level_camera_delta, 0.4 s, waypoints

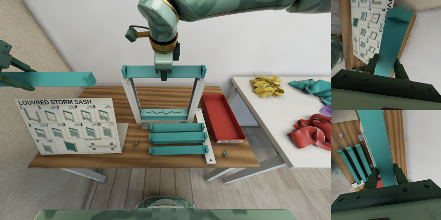R -5 221 369, 0 91 42, 0 -42 91, 42. L -421 203 293, 0 91 42, 0 -42 91, 42. Base. Head 0 50. Camera 1321, 0 77 64, 100 0 0

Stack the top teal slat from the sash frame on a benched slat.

R530612414500500497490 L500500500500500500490 B500500500 E501500
